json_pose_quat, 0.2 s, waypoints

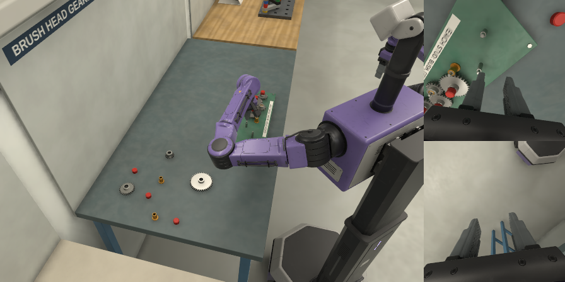R 362 -490 181, 0 0 -100, -9 100 0, 50. L 514 201 95, 20 -5 -98, 22 98 0, 34. Base. Camera -385 858 1063, 62 -34 -71, -50 -87 -1
{"right": {"position": [0.362, -0.490, 0.181], "rotation": [0.001, -0.044, 0.999, 0.000], "gripper": 0.050}, "left": {"position": [0.514, 0.201, 0.095], "rotation": [0.101, 0.108, 0.989, -0.012], "gripper": 0.034}, "base": [0.000, 0.000, 0.000]}

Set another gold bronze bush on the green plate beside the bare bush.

{"right": {"position": [0.362, -0.491, 0.181]}, "left": {"position": [0.503, 0.263, 0.096], "rotation": [0.084, 0.108, 0.991, -0.009]}}
